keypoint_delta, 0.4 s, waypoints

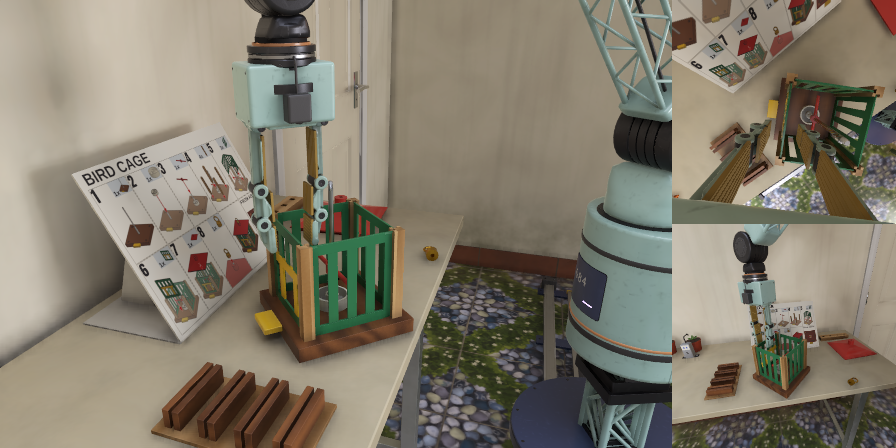R -72 294 721, 0 100 1, 91 0 42, 52. Base. Camera 475, 0 37 93, 100 1 0

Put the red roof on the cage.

R503343519502501498500501502 B500500500
